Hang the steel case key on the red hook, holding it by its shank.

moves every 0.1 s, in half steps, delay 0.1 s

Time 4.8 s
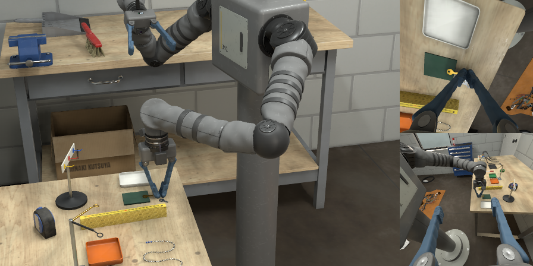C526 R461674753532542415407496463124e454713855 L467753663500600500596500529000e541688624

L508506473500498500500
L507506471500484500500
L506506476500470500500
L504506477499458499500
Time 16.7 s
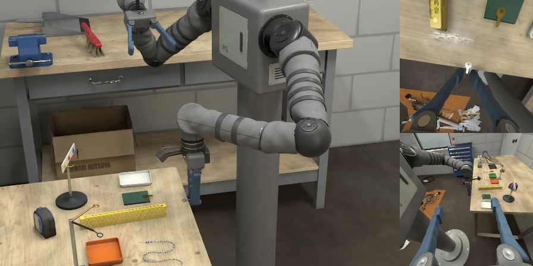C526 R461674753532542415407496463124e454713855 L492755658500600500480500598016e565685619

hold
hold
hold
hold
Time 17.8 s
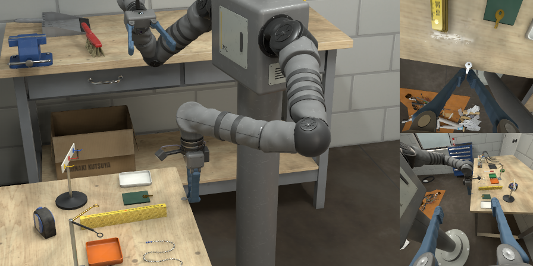C526 R461674753532542415407496463124e454713855 L491753658500600500480500598004e565684619

L470474495500500497500
L468476493
L470480495
L479486497500500500500
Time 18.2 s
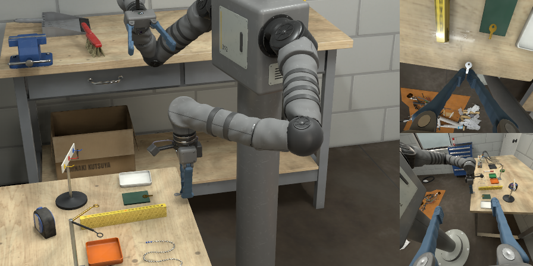C526 R461674753532542415407496463124e454713855 L487749657501600500480500598004e561684619

L486490498
hold
L496498499
hold
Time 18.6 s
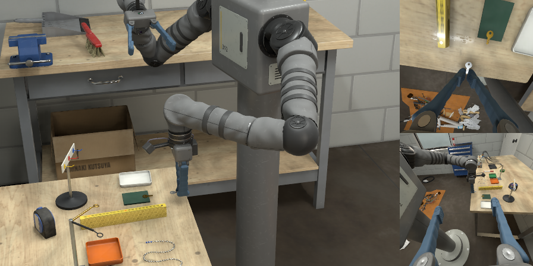C526 R461674753532542415407496463124e454713855 L484747656501600500480500598004e558683619

hold
hold
L494496500500502506500
L487490499499502513500
L472478499499506526500
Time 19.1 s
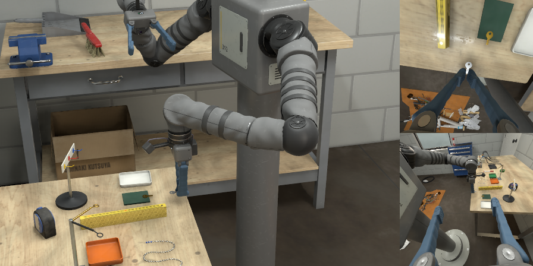C526 R461674753532542415407496463124e454713855 L483747656500600500480500598004e558683619

L454470497498508536500
L433458497497510548500
L416450495498512554500
L404446497496514558500e533516505
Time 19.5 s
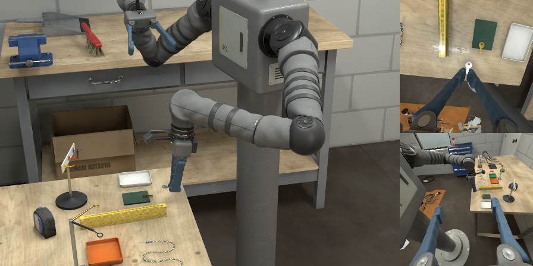C526 R461674753532542415407496463124e454713855 L476743656482598499485498599004e562683618

L396446496496514558500
L391448497496512558500
L389450495498512557500
L388454497498512554500
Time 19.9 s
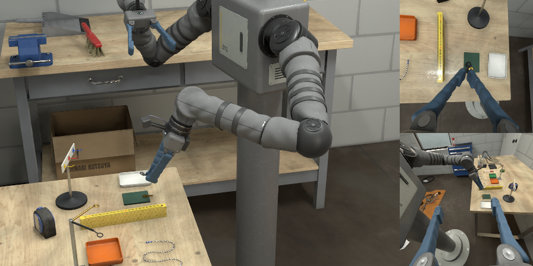C526 R461674753532542415407496463124e454713855 L459733655451587500494496600004e566686619

L388458497497512551500
L387464498497510548500
L391470499498508544500
L404480500498508538500
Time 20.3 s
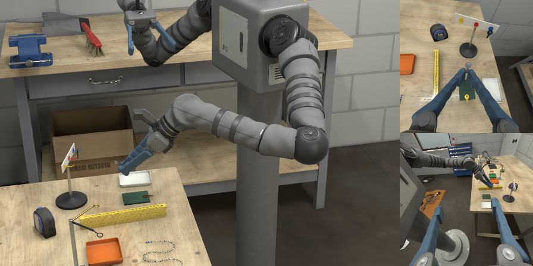C526 R461674753532542415407496463124e454713855 L440726655427569503502497600004e564693622

L419488501498506533500
L441494501497504524500
L455500503500502518500
L467502501499502513500
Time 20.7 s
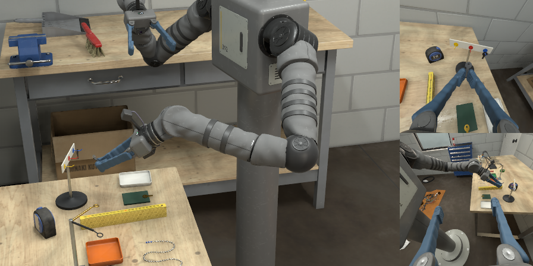C526 R461674753532542415407496463124e454713855 L425723655416553506506499600004e559700626

L476504500499502510500
L483502501
L490502502
L494500500500500503500
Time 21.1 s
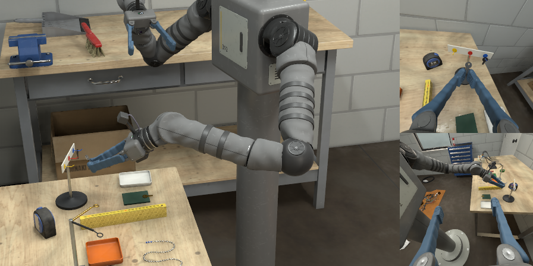C526 R461674753532542415407496463124e454713855 L420723655412548507508500600004e557704628

hold
hold
L500500500500500500500
hold
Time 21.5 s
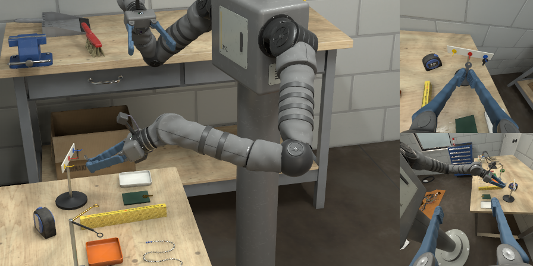C526 R461674753532542415407496463124e454713855 L420723655412547507508500600004e557704629

hold
L496500502
L493498502
L486498504
L483496504
L480500504
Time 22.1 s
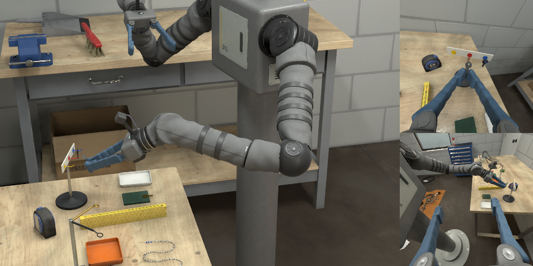C526 R461674753532542415407496463124e454713855 L418723655412547507508500600004e556704629

L482500502
L485504502
L487504502
L490506502
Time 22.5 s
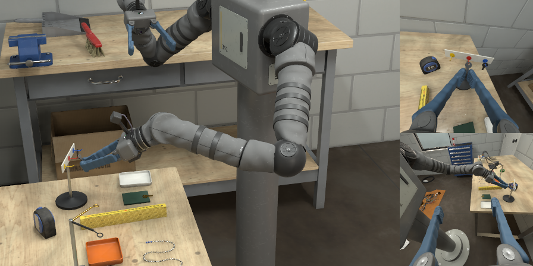C526 R461674753532542415407496463124e454713855 L415723656412547507508500600004e553705630

L492508500
L492508500
L492508500
L492506500
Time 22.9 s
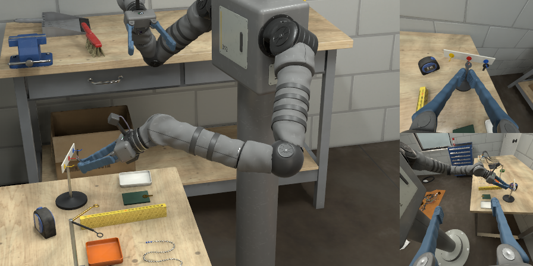C526 R461674753532542415407496463124e454713855 L414724656412547507508500600004e551706631

L492504500
L492502500
L492502500
L492502500
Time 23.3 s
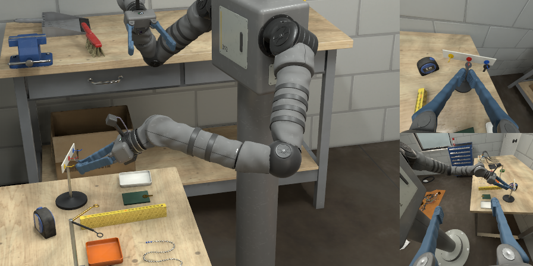C526 R461674753532542415407496463124e454713855 L412725656412547507508500600004e550706631

hold
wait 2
L500498500500500500518
hold
hold
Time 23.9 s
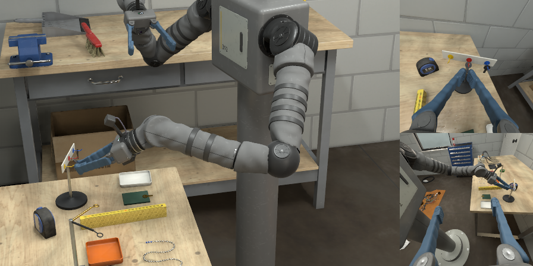C526 R461674753532542415407496463124e454713855 L411725656412547507508500600004e549707632

L500500500
hold
hold
hold
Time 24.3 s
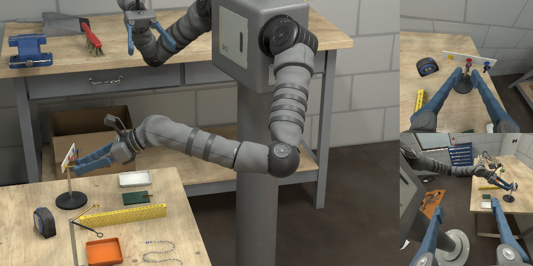C526 R461674753532542415407496463124e454713855 L411725656412547507508500600024e549707632

L504498501
L511494499
L524486497
L535480497
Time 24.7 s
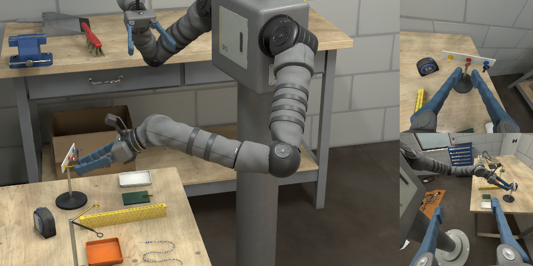C526 R461674753532542415407496463124e454713855 L412724656412547507508500600024e549706632

L549470496e543472476
L558460495
L563452495
L565450496
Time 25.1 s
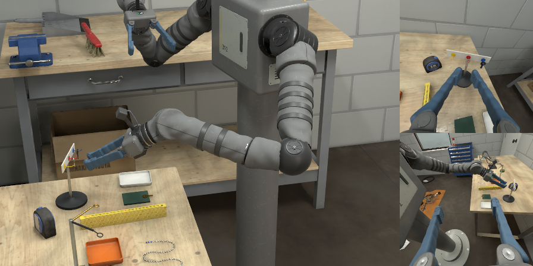C526 R461674753532542415407496462124e454713855 L421719655412547507507500600024e556703628

L559452497
L552454496
L538464496
L525476499
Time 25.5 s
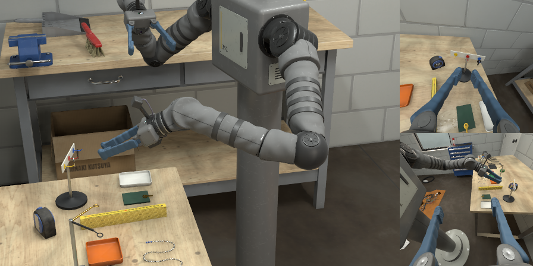C526 R461674753532542415407496463124e454713855 L431711655412547507507500600024e565696624

L513488501
hold
hold
hold
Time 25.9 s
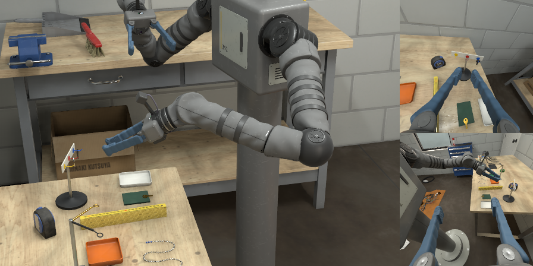C526 R461674753532542415407496463124e454713855 L433709655412547507508500600024e568694623

hold
hold
hold
hold
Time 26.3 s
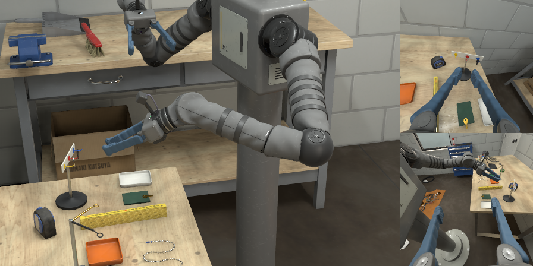C526 R461674753532542415407496463124e454713855 L433709655412547507508500600024e568694623

hold
hold
